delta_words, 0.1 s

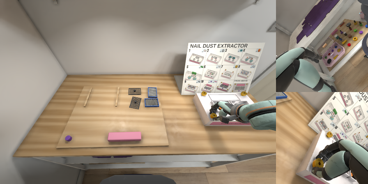R 351 429 232, -2 100 -1, 19 1 98, 17, tips 14 25 104, 20 55 105, 5 54 105. L -331 842 -103, 0 100 0, 0 0 -100, 81, tips 13 10 103, 18 -89 104, 3 -89 105. Base. Head 0 38. Camera 1311, 0 75 66, 100 0 0

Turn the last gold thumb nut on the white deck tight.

R right 0 cw 25 tipright 1 close 15t501512497i499493498m500493497 L right 0 B500500500
